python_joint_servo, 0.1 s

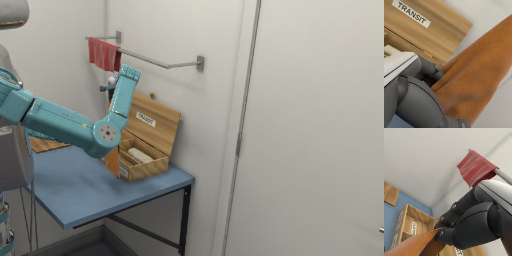R joints 61 15 -45 94 80 -68 -24, 464 62 1181, 5 37 -93, 12 92 38, 0, tips 14 40 125, 22 49 125, 3 47 126. L joints -3 28 -43 120 -40 -40 143, 413 62 1000, 56 -78 -28, -80 -60 9, 50, tips 16 -14 124, 21 -79 125, 4 -79 125. Torso joints 425. Base. Camera -52 -1382 1675, 49 80 -36, 87 -49 9
right.servo_j([1.069, 0.259, -0.789, 1.640, 1.396, -1.186, -0.415])
right.gripper.move(0.000)
right.move_thumb(0.014, 0.040, 0.125)
right.move_index(0.022, 0.049, 0.125)
right.move_middle(0.003, 0.047, 0.126)
left.servo_j([-0.049, 0.484, -0.758, 2.099, -0.703, -0.704, 2.501])
left.gripper.move(0.050)
left.move_thumb(0.016, -0.014, 0.124)
left.move_index(0.021, -0.079, 0.125)
left.move_middle(0.004, -0.079, 0.125)
torso.move(0.425)
base.move(0.000, 0.000, 0.000)

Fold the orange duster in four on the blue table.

right.move_thumb(0.017, 0.059, 0.118)
right.move_index(0.020, 0.037, 0.120)
right.move_middle(0.005, 0.041, 0.123)
left.servo_j([-0.048, 0.486, -0.755, 2.090, -0.706, -0.695, 2.508])
left.gripper.move(0.043)
left.move_thumb(0.015, -0.018, 0.124)
left.move_index(0.021, -0.074, 0.125)
left.move_middle(0.004, -0.074, 0.125)
base.move(0.000, 0.000, -0.001)
